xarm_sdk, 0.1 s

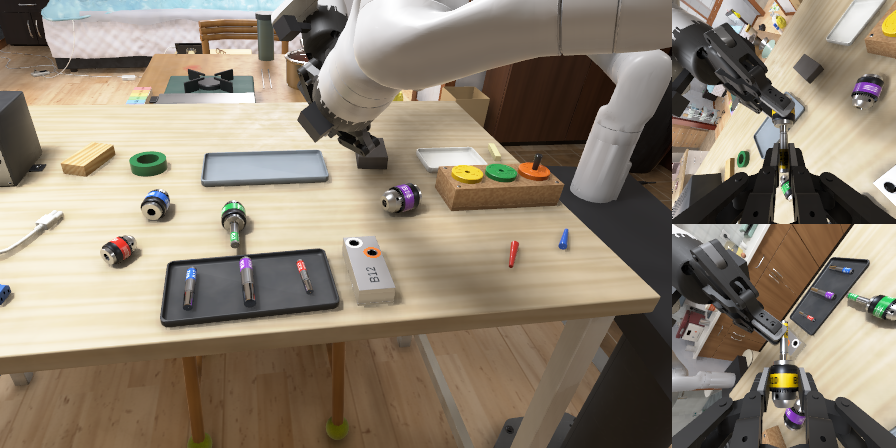R 673 -51 170, -15 79 -59, 65 -37 -66, 29. L 688 24 177, 14 -79 -59, -65 38 -66, 9. Camera 707 609 413, -5 -83 -56, -100 3 5
right.set_servo_cartesian([672.5, -51.0, 170.2, -131.7, -27.4, 32.8])
right.set_gripper_position(290)
left.set_servo_cartesian([687.9, 24.3, 177.1, -131.6, -27.3, -147.6])
left.set_gripper_position(86)

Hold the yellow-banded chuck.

right.set_servo_cartesian([672.4, -50.4, 170.2, -131.7, -27.4, 32.8])
right.set_gripper_position(0)
left.set_servo_cartesian([687.7, 25.1, 176.8, -131.5, -27.7, -147.5])
left.set_gripper_position(235)
